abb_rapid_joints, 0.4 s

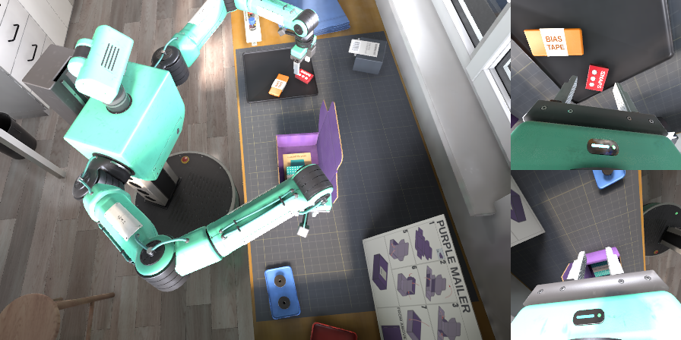R joints 114 22 -102 71 112 -96 -58, 677 -117 221, -1 0 -100, -96 -28 1, 38. L joints 95 83 -88 105 92 -97 5, 488 528 74, -1 0 -100, 29 96 0, 71. Torso joints 477. Base. Camera 700 -398 1101, -21 37 -90, 94 33 -8
T_ROB_R: MoveAbsJ [114.4,21.9,-101.5,71.4,112.5,-95.5,-57.8], vmax, fine, tool0;
T_ROB_R: g_MoveTo 38.0;
T_ROB_L: MoveAbsJ [95.1,83.2,-88.3,105.0,92.1,-96.6,5.2], vmax, fine, tool0;
T_ROB_L: g_MoveTo 70.9;
Set_torso [477.3];
Set_base [0.0,0.0,0.0];

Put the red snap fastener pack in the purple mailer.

T_ROB_L: MoveAbsJ [93.7,83.1,-88.9,104.7,91.4,-94.8,4.4], vmax, fine, tool0;
T_ROB_L: g_MoveTo 64.9;
Set_base [-0.1,0.1,0.0];
